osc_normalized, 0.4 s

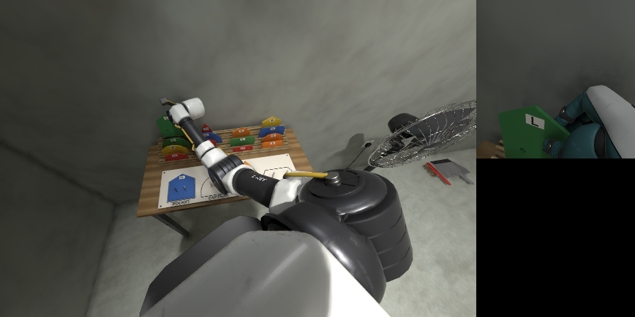R 724 -155 189, 30 49 -82, 90 -42 8, 0, tips 16 41 124, 21 55 126, 2 52 124, -13 50 121, -28 49 109. Base. Head -37 55. Camera 52 -47 727, 46 -35 -82, -60 -80 0

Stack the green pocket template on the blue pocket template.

[-0.212, 0.046, 0.374, 0.180, 0.381, -0.033, 0.99, 0.000, 0.000, 0.000, 0.000, 0.000, 0.000, 0.000, 0.000, 0.000, 0.001, 0.007, 0.006, 0.000, 0.000, 0.000, 0.000, 0.000, 0.000, 0.000, 0.000]
